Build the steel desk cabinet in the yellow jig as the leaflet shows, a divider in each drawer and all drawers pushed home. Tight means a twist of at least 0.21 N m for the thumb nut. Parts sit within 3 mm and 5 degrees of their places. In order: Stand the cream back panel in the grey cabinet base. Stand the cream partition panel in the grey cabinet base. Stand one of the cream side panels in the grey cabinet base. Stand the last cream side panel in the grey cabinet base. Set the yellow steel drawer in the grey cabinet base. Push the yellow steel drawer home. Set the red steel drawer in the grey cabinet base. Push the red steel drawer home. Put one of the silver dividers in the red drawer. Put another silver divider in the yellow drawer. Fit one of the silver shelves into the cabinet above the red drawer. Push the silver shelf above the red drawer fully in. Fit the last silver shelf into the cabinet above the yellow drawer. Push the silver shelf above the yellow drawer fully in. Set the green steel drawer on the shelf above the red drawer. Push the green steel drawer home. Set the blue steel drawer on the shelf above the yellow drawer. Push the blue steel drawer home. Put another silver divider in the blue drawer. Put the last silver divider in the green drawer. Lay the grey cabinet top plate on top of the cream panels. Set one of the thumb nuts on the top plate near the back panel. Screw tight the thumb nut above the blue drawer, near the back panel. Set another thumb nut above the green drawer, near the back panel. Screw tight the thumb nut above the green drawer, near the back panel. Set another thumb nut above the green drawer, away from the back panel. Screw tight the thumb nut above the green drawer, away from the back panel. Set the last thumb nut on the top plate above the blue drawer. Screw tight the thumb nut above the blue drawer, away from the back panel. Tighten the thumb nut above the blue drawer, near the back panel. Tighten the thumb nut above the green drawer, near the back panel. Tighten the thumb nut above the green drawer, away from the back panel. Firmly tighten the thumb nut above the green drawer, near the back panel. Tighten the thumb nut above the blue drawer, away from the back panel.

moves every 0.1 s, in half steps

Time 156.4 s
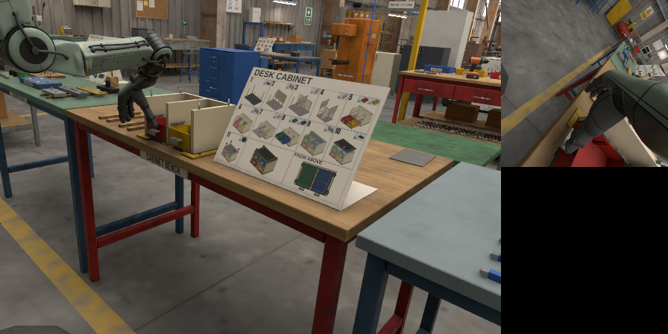C520 R409576551514598515415504552115t520487648i527625649m505625650r484626645e372518469

R494456440498514500500
R520446427496524503500
R546446424497534505500
R567450428497540505500
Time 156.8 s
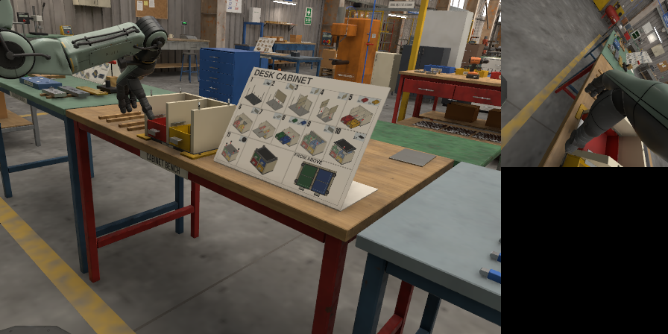C520 R415564535515598512427503568115t520487648i527625649m505625650r484626645e366521460

R581454433497542505500
R585458436495542505500
R588458440494542503500
R590458440496544503500
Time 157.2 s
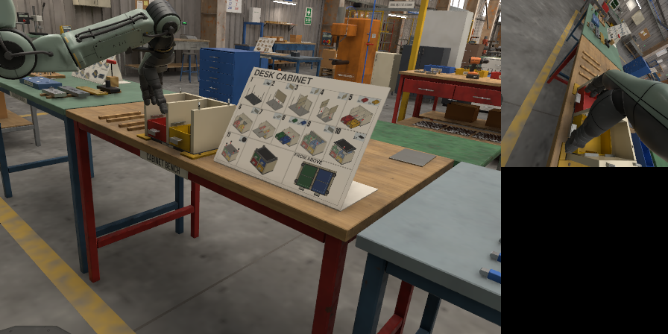C520 R434555521514599505452502588115t520487648i527625649m505625650r484626645e370520458

R592462441496544503500
R593464443494544503500
R588468450494542503500
R575474459496536501500
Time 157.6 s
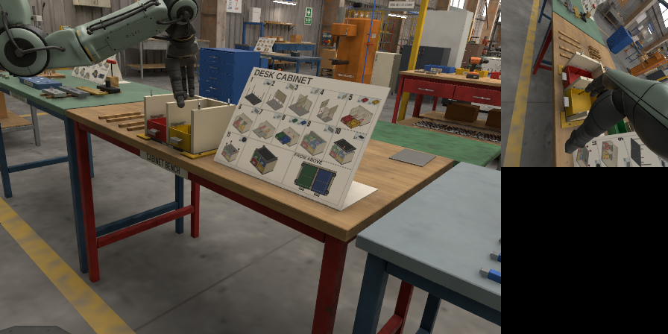C520 R453547509511599499483503598115t520487648i527625649m505625650r484626645e379519457

R544484475498522500500
R515494491
hold
hold
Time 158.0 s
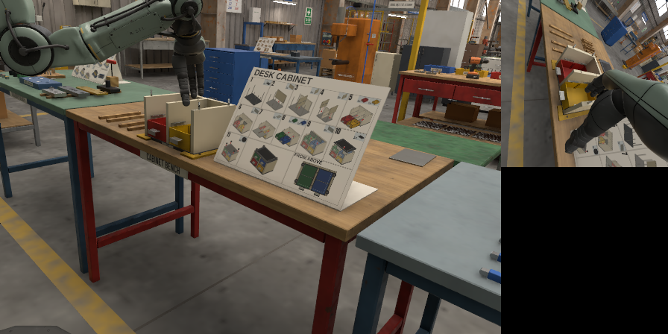C520 R457546507511599498489503599115t520487648i527625649m505625650r484626645e382518457

hold
hold
Ri501500500r500498500
R500500500i502500500m501501499r500477500
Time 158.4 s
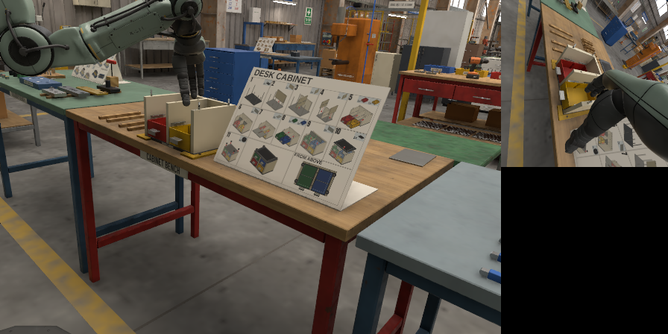C520 R457546507511599498489503599115t520487648i527625649m505625650r484623646e382518457

Ri503500501m502501500r501440484
Ri503500500m503501500r502429449
Rm502500500r502455439
Rr502487457
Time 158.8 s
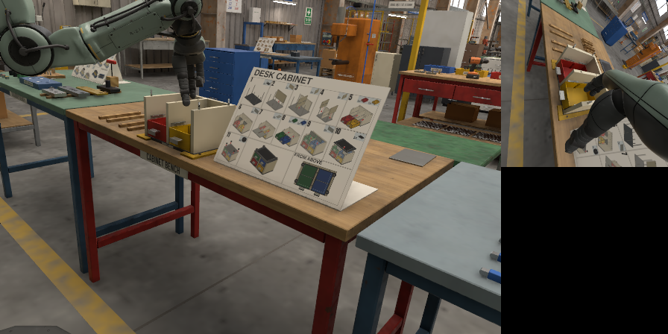C520 R457546507511599498489503599115t520487648i531625649m508626650r486548589e382518457

Rr501499487
Rr500500495
hold
B505500504
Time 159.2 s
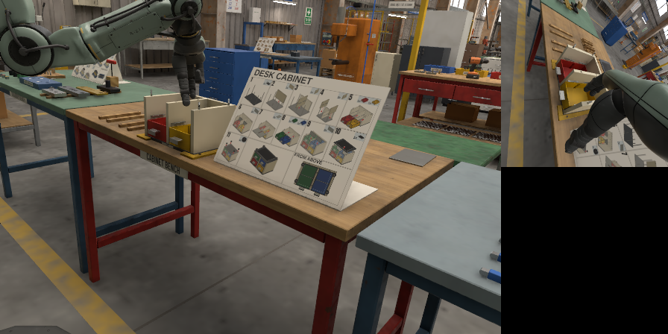C520 R457546507511599498489503599115t520487648i531625649m508626650r486548580e382518457

B513500510
B521500516
B529501523
B537501529
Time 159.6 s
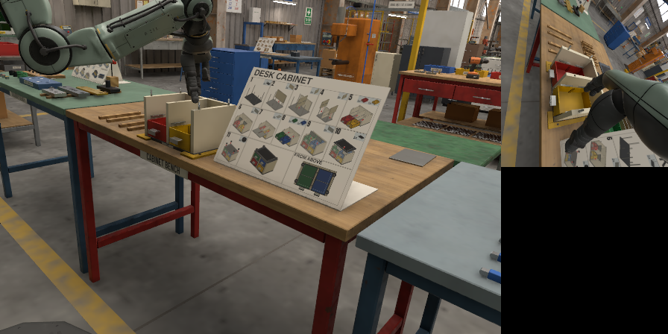C520 R461546520511599499483503598115t520487648i531625649m508626650r486548580e388518464

R501502504 B545501533
B550502538
B554502543
B557502544
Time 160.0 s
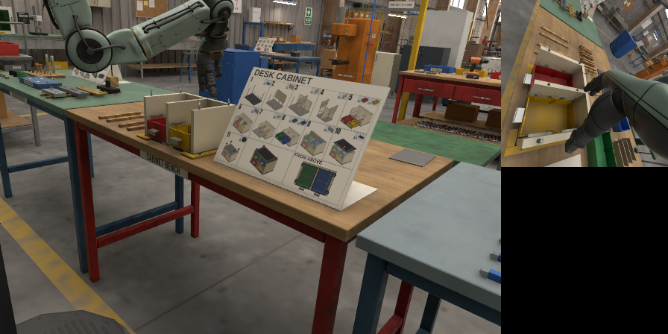C520 R469546549511599500471503596115t520487648i531625649m508626650r486548580e402518483

B559502546
B560503547
B559503547
B557502544
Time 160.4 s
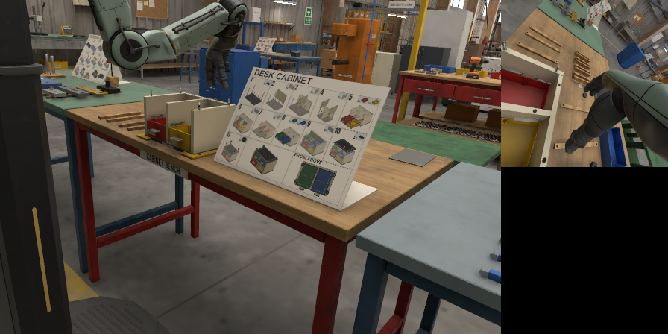C520 R472546583511599501457503590115t520487648i531625649m508626650r486548580e416518508

B554502540
B549502538
B543502534
B536501527
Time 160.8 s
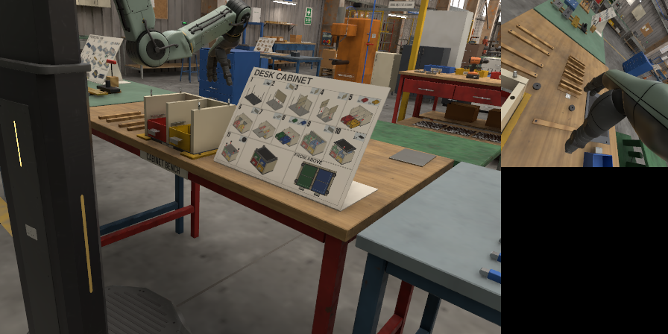C520 R471546611511599502447504585115t520487648i531625649m508626650r486548580e424518531

B529501521
B520501516
R501498496 B511500509
hold
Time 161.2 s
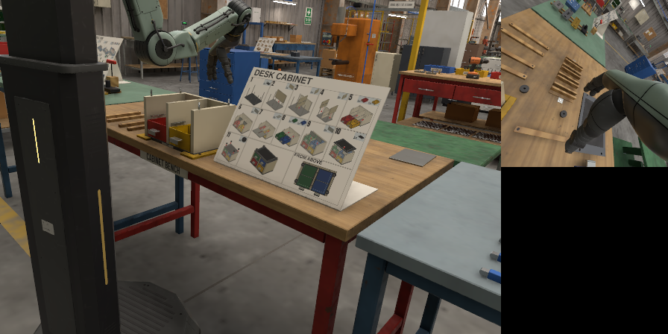C520 R471546620511599503444504583115t520487648i531625649m508626650r486548580e427518541

hold
hold
hold
hold
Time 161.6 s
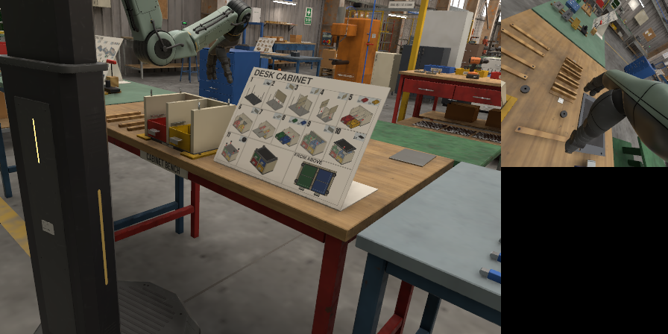C520 R471546619511599503444503583115t520487648i531625649m508626650r486548580e427518540

hold
hold
hold
R533504492500512502500t500502501i500494501m500497500
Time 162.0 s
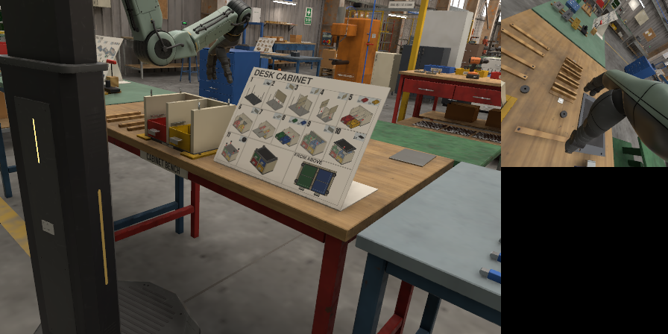C520 R471546619510599503445503583115t520487648i531625649m508626650r486548580e427518540

R568510485500526502500t500506501i500490501m500494500
R594512480501536504500t500509501i500488501m500491500
R608514477501542504500t499511501i500490500m500490500
R613516472501546504500i500490500m500490500
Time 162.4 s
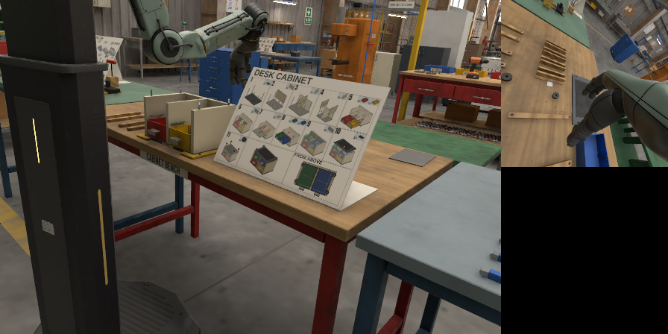C520 R493549615507600501471501596094t519499651i531609650m508614650r486548580e433516540

R615516471501546504500t500506499i500490500m500490500
R615516471500544502500t500505498i500490500m500489500
R613516472502546502500t500507499i500490500m500489500
R615516471504546501500t500509500i500489500m500489500
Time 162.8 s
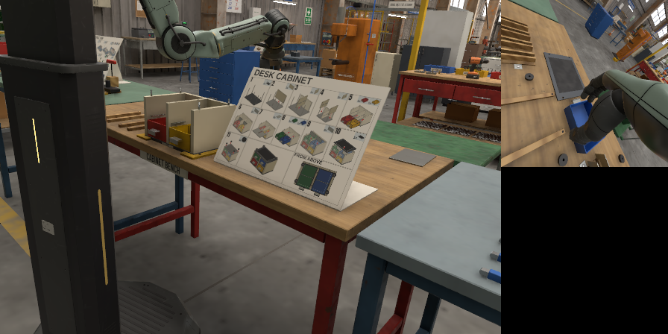C520 R515553609503600500501500600075t519506649i531598650m508602650r486548580e443513540

R614516470504546499500t500510500i500489500m500490500
R612516470504546499500t500511500i500489500m500490500
R612518470504546499500t500511500i500490500m500489500
R612520470504546499500t500511500i500490500m500489500
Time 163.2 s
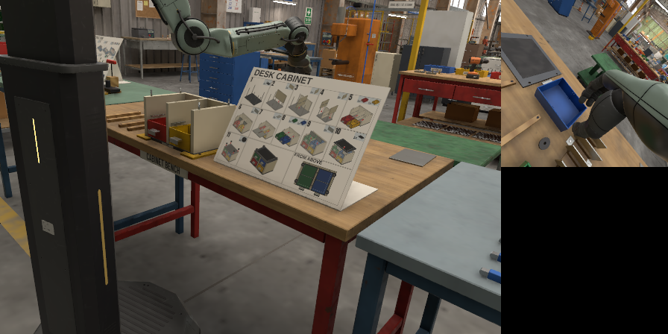C520 R540557602502600502536498593048t519519649i531584650m508588650r486548580e454508539

R610526470504546499500t500510500i500493500m500489500
R604532471504544497500t500510500i500494500m500490500
R593540474504538497500t500511500i500495500m500495500
R560548482501526496500t500511500m500496500
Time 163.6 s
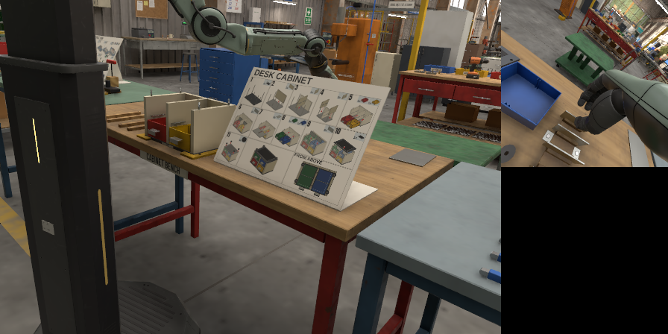C520 R565565595501600505566496575022t519534649i531574650m508576650r486548580e466500540

R527548493501512496500t501508498i499494498m500494498r500500499
R508530500t500499500i500499500m500499500r501500500
R500510502t499500500i500501500m500500501
Rt500507498i500498499m500497499r500500499
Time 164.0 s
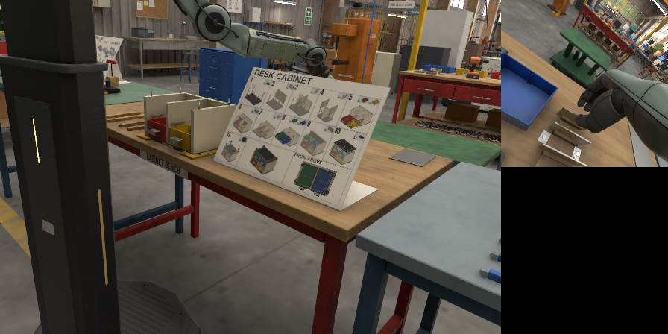C520 R567571595503600505568495573016t519537648i531572650m508573650r487548579e468498540

R498500500t502519494i499492497m499491496r500500497
Rt500500501i500502501m500501500r500500501
Rt500499501i500502501m500501501r500500501
Rt499490503i501505501m501506502r500500502
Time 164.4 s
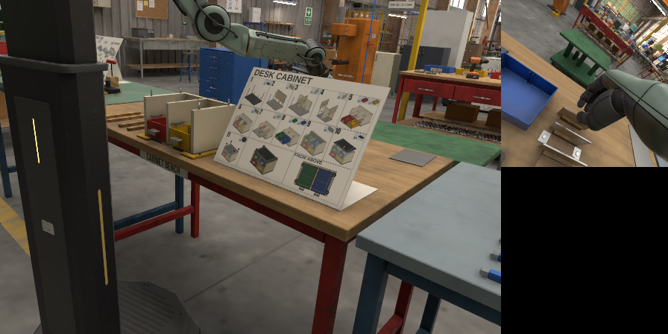C520 R567571595503600505568494573008t520544647i530571649m508570649r487548579e468498540

Ri500502501
R500504500
R500522500
R500542500
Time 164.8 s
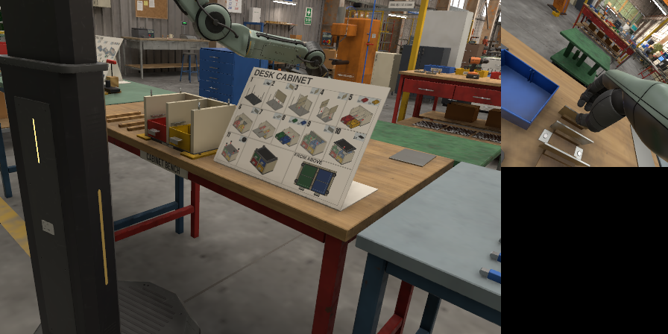C520 R567573595503600505568494573015t519539648i530573650m508574650r487548580e469498541

R500546500
R500540500
R498524500
hold
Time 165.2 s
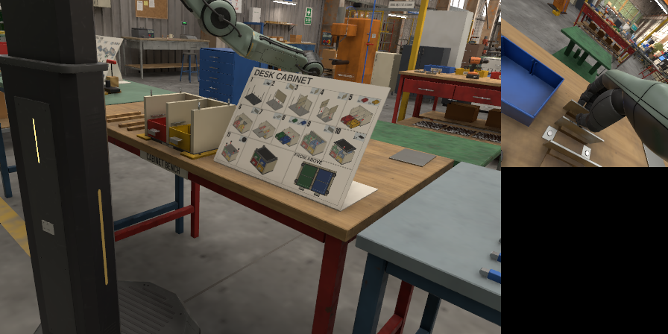C520 R567581595503600505568495573016t519539648i530573650m509574650r487548580e472495542

hold
Rt500501500i500497499m500499500
Rt500504500i500494499m500495500
R500500500498502500500
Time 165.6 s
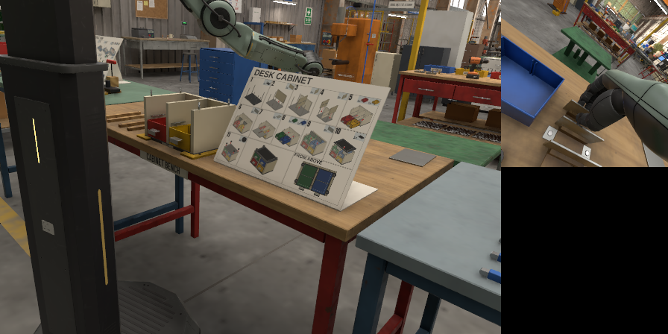C520 R567581595503600505568495573010t520541648i530568650m509571650r487548580e472495542

Rt500504500i500496500m500495500
Rt500504500i500496500m500495500
Ri500496500m500495500
Rt500504500i500496500m500495500
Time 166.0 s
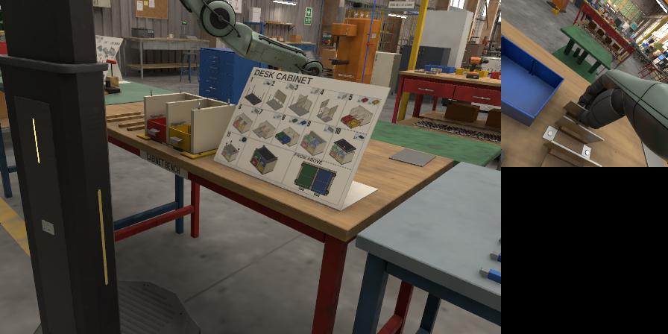C520 R567581595503600504568495573001t520545649i531565650m509565650r487548580e472495542

Rt500501500i500499500m500499500
Rt500505498i499498499m499498498r500500499
Rt501511496i499496498m499496497r500500496
Rt501513495i499494497m499494496
Rm499494497r500500496
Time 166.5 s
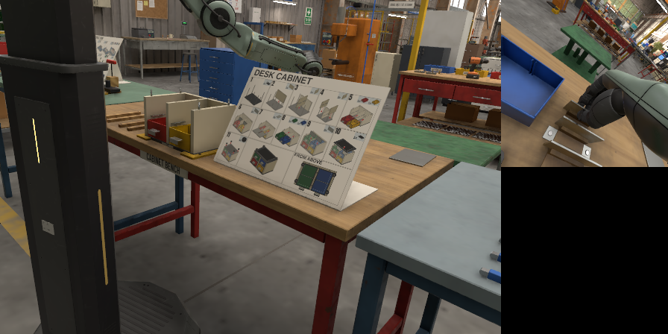C520 R567581595503600504568495573000t520547648i531564649m508564649r487548576e472495542

Rt501512496r500500497
Ri498494498r500500497
Rr500500497
R500496500r500501497
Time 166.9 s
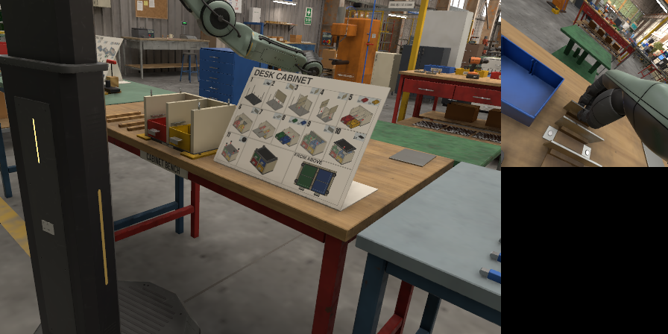C520 R567581595503600504568495573000t519547648i530564650m507564649r487549572e472495542

R500478500r500501497
R498458500
R492444502r500501498
R482440501500502498500
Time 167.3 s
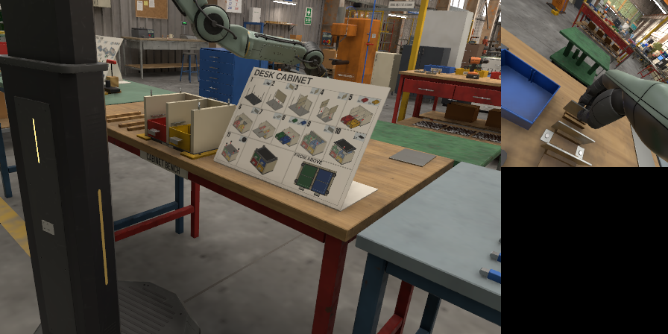C520 R566571595504600504569495573000t519547648i530564650m507564649r487550569e467499541

R470442504500504498500r499501498
R458446506500506498500
R454448507500508498500
R453448507500508498500
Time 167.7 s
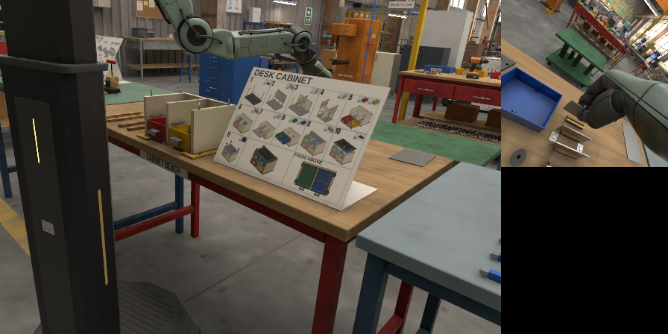C520 R557559596506600504572493569000t519547648i530564650m507564649r486551567e456507539

R459456508500506500500
R478478504500504500500
hold
hold
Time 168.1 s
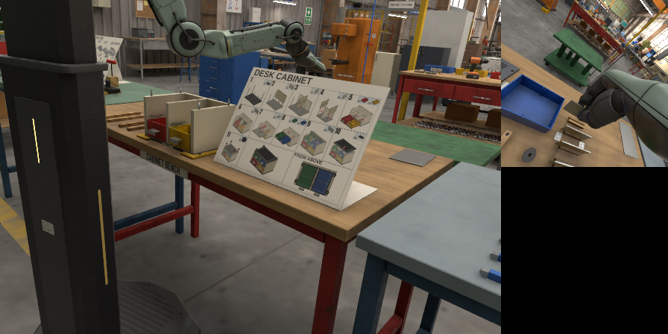C520 R553555597507600504574492567000t519547648i530564650m507564649r486551567e450510538

hold
hold
hold
B496500502
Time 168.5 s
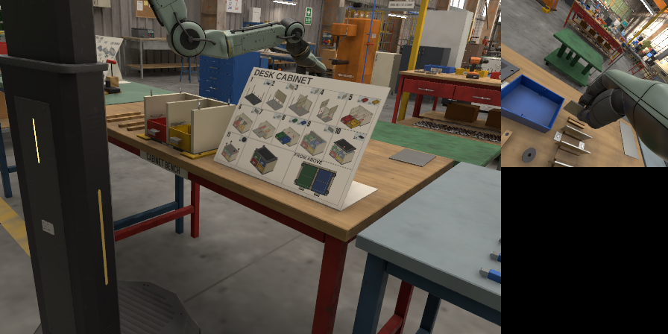C520 R553555597507600504574492567000t519547648i530564650m507564649r486551567e451510538

B489500507
B479500514
B470499520
B462499525
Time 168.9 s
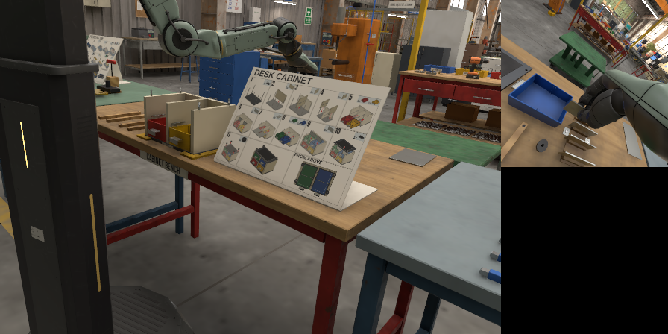C520 R543555596506600504570493571000t519547648i530564650m507564649r486551567e445510533

R495496497 B455499528
B449499532
B445498536
R500498498 B442498538
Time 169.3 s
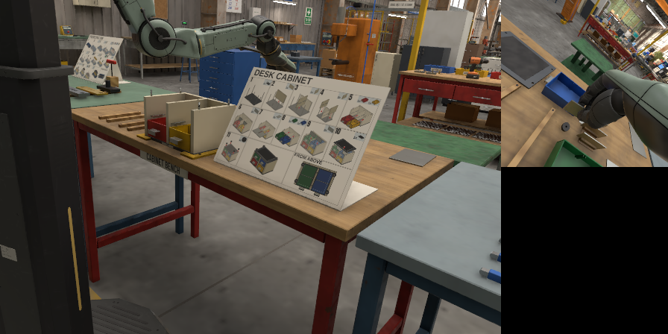C520 R522555590506600505562493578000t519547648i530564650m507564649r486551567e432510518

B441498538
B441498538
R500500500 B444498537
B447498534
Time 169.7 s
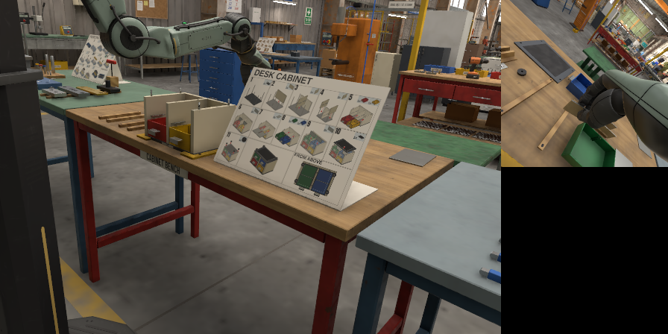C520 R500555580506600506553492585000t519547648i530564650m507564649r486551567e419510499

Rt500511496i499493497r500501500 B452499531
B459499526
B466499523
B474499517
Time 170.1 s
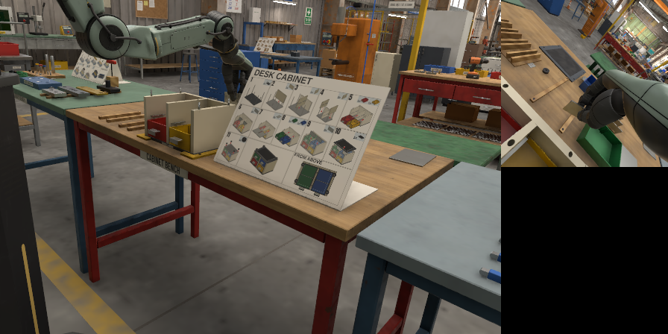C520 R486555572505600506546492589000t519546648i530563649m507564649r486552567e411510484

R502502502 B484500510
B493500504
hold
hold
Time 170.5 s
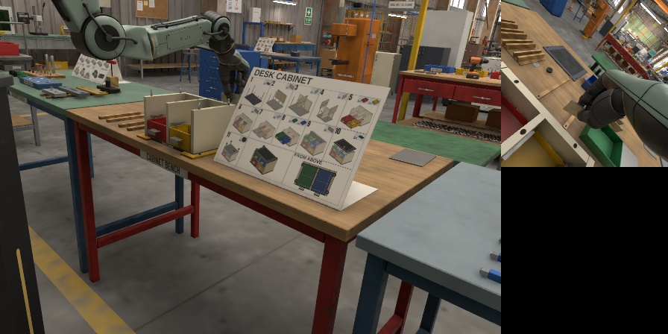C520 R484555571505600506545492589000t519546648i530563649m507564649r486552567e409510480

hold
hold
hold
hold
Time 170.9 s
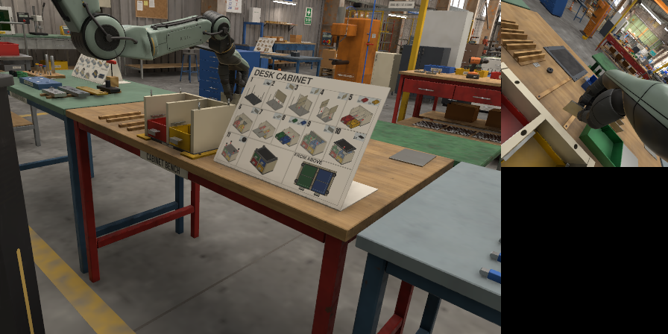C520 R484555571505600506545492589000t519546648i530563649m507564649r486552567e409510480

hold
R478480504500506500500
R454458507502512500500
R429446504502514498500
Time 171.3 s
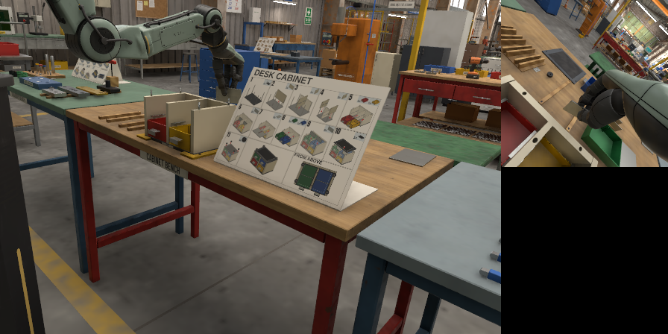C520 R477549572506600507550491586000t519546648i530563649m507564649r486552567e406512479

R410448497498516498500
R401458493495518497500
R398470487495516497500
R397484482496516499500
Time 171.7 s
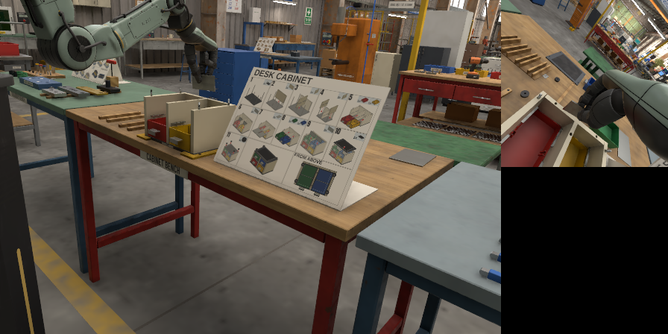C520 R455540570509600504560492579000t519546648i530563649m507564649r486552567e393516474

R398496477494514499500
R406522478492512500500
R423548480492510500500
R455574488
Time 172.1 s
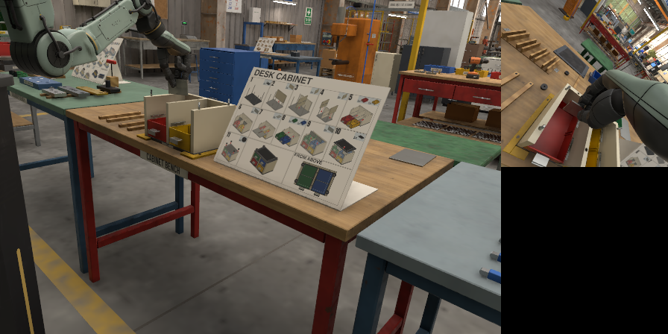C520 R438545565510599499567494574000t519546648i530563649m507564649r486552567e383520467

R487586496
R502574500
R502554500
R500528500
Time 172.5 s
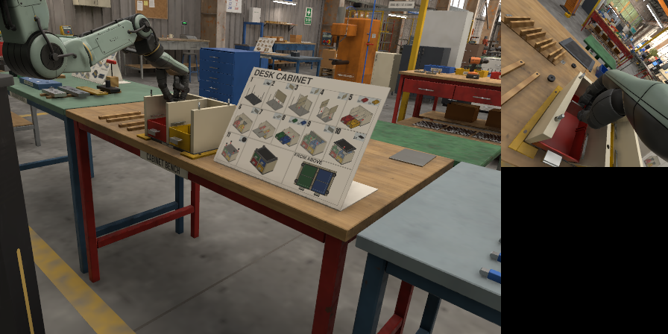C520 R436561565510600498567495574000t519546648i530563649m507564649r486552567e381521463

hold
hold
hold
hold
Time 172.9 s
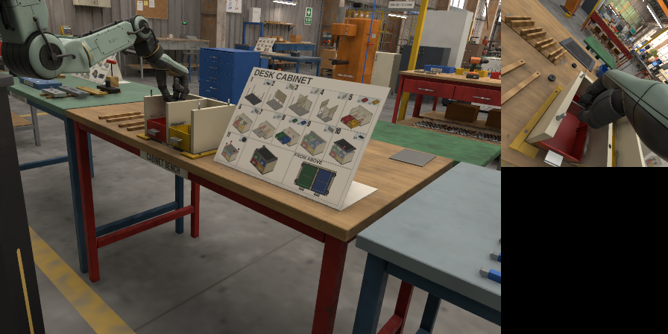C520 R436562565510600498567495574000t519546648i530563649m507564649r486552567e381521462

hold
hold
R500504500500502500500
R500508500502504500500
R500510502
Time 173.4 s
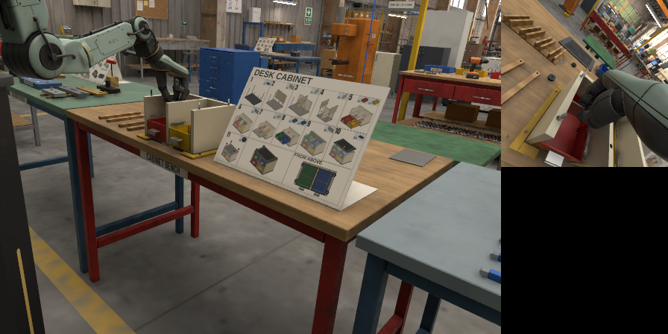C520 R436563565510600498568495573000t519546648i530563649m507564649r486552567e380521462

R500510500502502498500
R500504500
R500500500500500500500
hold
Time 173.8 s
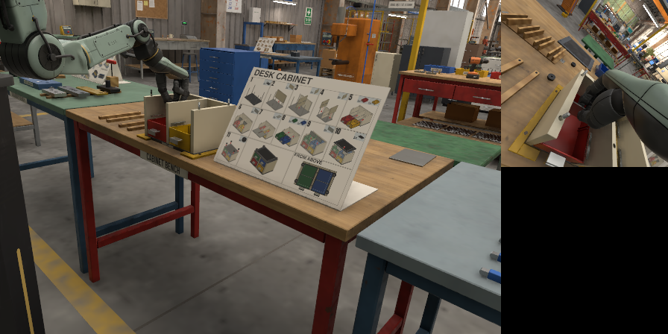C520 R436564565511599499569493572000t519546648i530563649m507564649r486552567e380521462

R500500500
hold
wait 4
R500504500
R500506500
